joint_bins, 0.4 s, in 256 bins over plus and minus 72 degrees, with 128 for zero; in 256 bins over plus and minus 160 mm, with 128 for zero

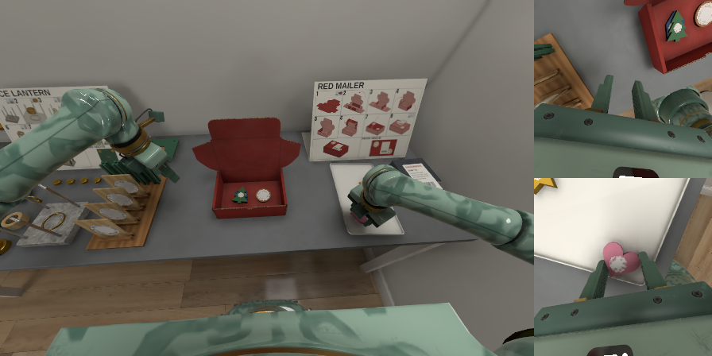R joints 41 60 -58 123 83 -112 157, 385 -316 43, 10 -18 -98, -90 -44 -1, 48. L joints 64 53 -53 113 115 -118 56, 471 249 181, 8 -13 -99, -58 -81 6, 30. Torso joints 295. Base. Head -3 53. Camera 157 -5 571, 60 -3 -80, -5 -100 0

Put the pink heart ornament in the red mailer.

149 105 126 120 147 104 116 87 128 128 128 128 128 128 128 69 127 128 128 128 128 128
